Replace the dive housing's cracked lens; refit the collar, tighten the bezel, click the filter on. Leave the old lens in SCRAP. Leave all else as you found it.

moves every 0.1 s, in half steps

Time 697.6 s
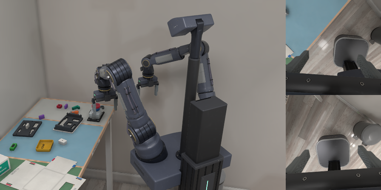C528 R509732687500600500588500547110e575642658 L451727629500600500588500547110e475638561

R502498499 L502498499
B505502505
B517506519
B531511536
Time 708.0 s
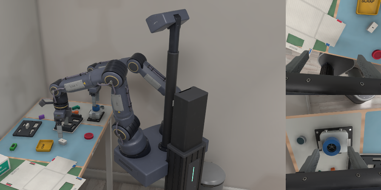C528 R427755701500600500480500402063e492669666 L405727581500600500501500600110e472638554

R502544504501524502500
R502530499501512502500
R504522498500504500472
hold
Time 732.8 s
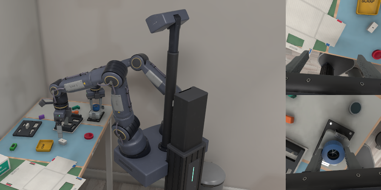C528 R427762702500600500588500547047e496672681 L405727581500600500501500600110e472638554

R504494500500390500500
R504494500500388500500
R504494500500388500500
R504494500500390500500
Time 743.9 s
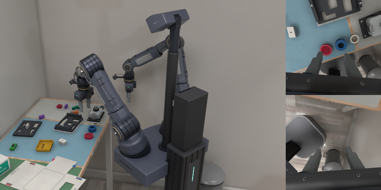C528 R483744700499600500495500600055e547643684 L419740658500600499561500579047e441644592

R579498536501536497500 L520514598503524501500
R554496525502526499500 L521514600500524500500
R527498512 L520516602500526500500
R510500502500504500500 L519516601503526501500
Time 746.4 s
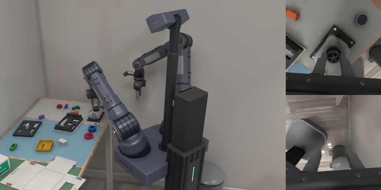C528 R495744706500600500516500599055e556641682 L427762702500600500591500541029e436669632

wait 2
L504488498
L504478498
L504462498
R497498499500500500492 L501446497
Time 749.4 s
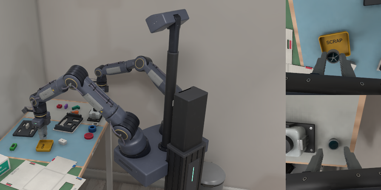C528 R434767728500600500498500600047e502682698 L368759612500600500524500597029e425655581

R500516500 L502514504
R498530501 L501534508
R498534501 L499550509
R500524500 L501554508
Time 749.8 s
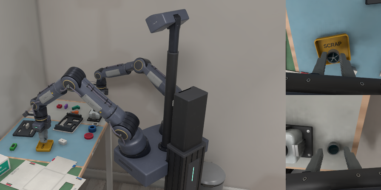C528 R433773728500600500498500600047e501685698 L367767614500600500524500597029e422658583

R502520499 L502546504
R502514499500500500471 L503532501
R502508499 L502520499
L502512499500500500511
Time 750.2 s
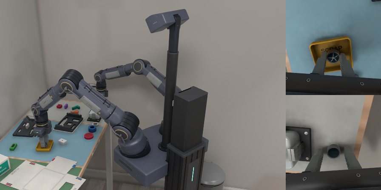C528 R433776728500600500498500600045e500687699 L367774614500600500524500597029e419662585

hold
hold
hold
hold
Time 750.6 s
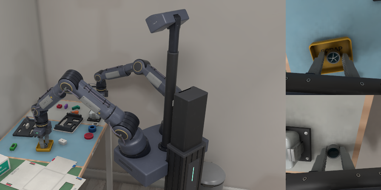C528 R433776728500600500498500600029e500688699 L367775614500600500524500597040e418663586

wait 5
R504498500
hold
hold
hold
R504482500 L503478501
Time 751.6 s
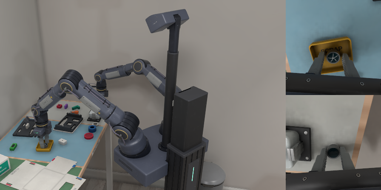C528 R433776728500600500498500600029e500687699 L367775614500600500524500597040e418663586

R504462498500498500500 L503456501
R502438499500496500500 L504432498
R501422497500492500500 L504416498e528470479
R499414487498490501500 L503406501
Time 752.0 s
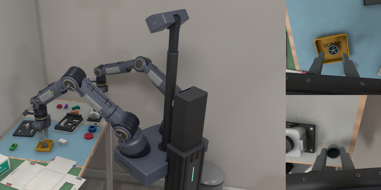C528 R433764728500600500495500600029e502682697 L367761614500600500524500597040e424657582

R494420472498488501500 L504410498
R485444445500488500500 L502426499
R479470422500488500500 L502448499
R478490414500490500500 L502474499
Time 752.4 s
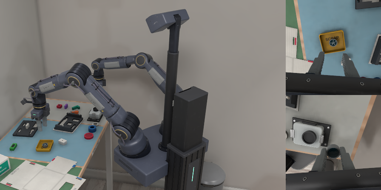C528 R430752717500600500486500599029e502675692 L367746614500600500524500597040e429652580

R477496416500492500500
R483498435500494500500
R489500455500494500500
R497498477
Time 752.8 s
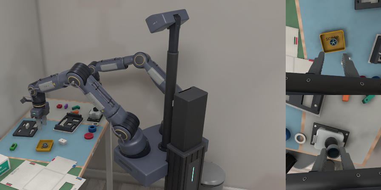C528 R426751703501600500481500598029e500672686 L367745614500600500524500597040e429651580

hold
hold
hold
R506518499
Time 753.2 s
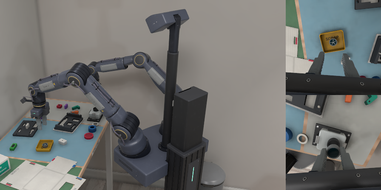C528 R425752702500600500480500598029e500672686 L367745614500600500524500597040e429651580

R511538500
R510542502
R507530501
R504522500
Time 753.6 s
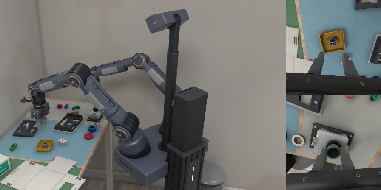C528 R427760702501600500480500598029e499674687 L367745614500600500524500597040e429651580

R504516500
R504512500
R502510499
R502512499
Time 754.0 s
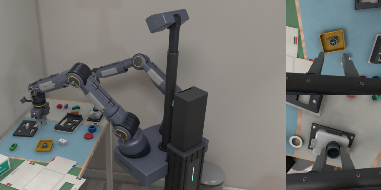C528 R427762702500600500480500598029e498675687 L367745614500600500524500597040e429651580

R504514498
R504510500
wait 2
R504516500
R504524500
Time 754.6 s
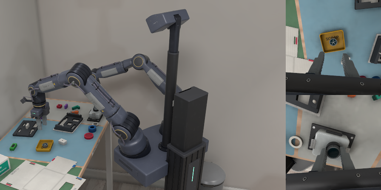C528 R427763702500600500480500598029e498675687 L368745614500600500524500597040e429651580

R504530500
R504536500500500500500
R504538500
hold
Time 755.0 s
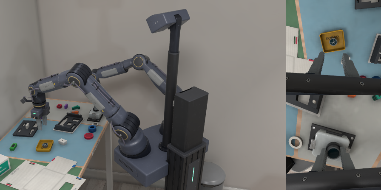C528 R427763702500600500481500598029e498676688 L368745614500600500524500597040e429652580

hold
R504526500
R504518500
R504510500
R504502500500500500517
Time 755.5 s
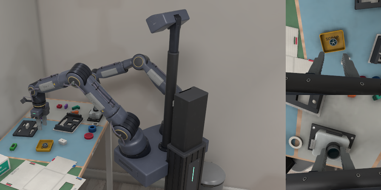C528 R427763702500600500481500598029e498675687 L367745614500600500524500597040e429652580

hold
R504500498
hold
R503496497500498500500
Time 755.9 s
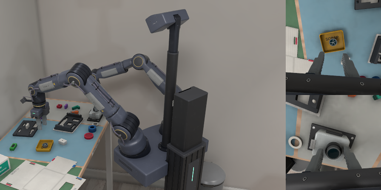C528 R427763702500600500481500598046e498675687 L367745614500600500524500597040e429651580

R502476499500492500500
R504458494500480500508
R505458461500454500500
R507470425500428500500
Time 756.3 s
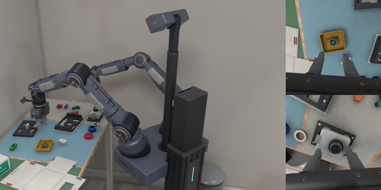C528 R427757698500600500463500593054e500672686 L367745614500600500524500597040e429651580

R508486407500418500500
R510502402500416500500
R508530418498414501500
R507554436498410501500
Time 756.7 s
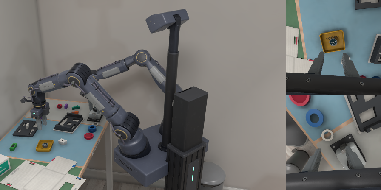C528 R429758679500600500415500552054e501668683 L367745614500600500524500597040e429651580

R505558465500430500500
R503546488500454500500
R503526497500476500500
hold
